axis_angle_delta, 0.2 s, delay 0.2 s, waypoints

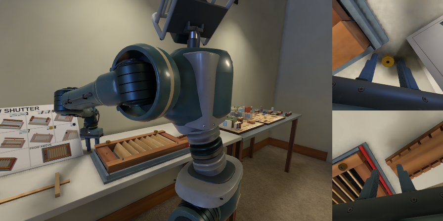R 330 -369 162, 0 0 -100, -50 -87 0, 37. L 578 87 16, 0 0 -100, 89 47 0, 41. Base. Camera -225 480 388, 59 -78 -19, -80 -60 0

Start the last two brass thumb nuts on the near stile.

right position: 0.1 0.0 0.0; rotation: -0.30 0.19 -0.93 0.1
left position: 0.0 0.1 -0.1; rotation: -0.73 0.68 0.06 0.4; gripper: 0.1
base: 0.0 0.1 0.0
